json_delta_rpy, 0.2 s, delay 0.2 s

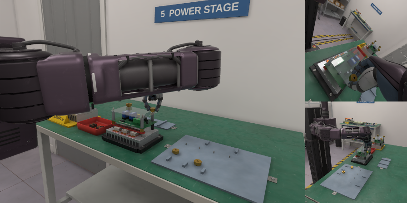R 522 -77 125, 0 0 -100, -25 97 0, 17, tips 13 24 105, 20 54 105, 5 54 105, -8 34 55, -18 32 50. Base. Camera -59 -476 324, 80 55 -24, 57 -82 2

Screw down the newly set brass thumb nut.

{"arm": {"position": {"x": 0.4, "y": -0.7, "z": 0.3}, "rotation": {"roll": -0.2, "pitch": 0.0, "yaw": -21.8}, "grip": 0.00, "thumb": {"thumb_x": 0.4, "thumb_y": -1.0, "thumb_z": 1.0}, "little": {"little_x": 0.8, "little_y": 0.5, "little_z": -1.0}}}
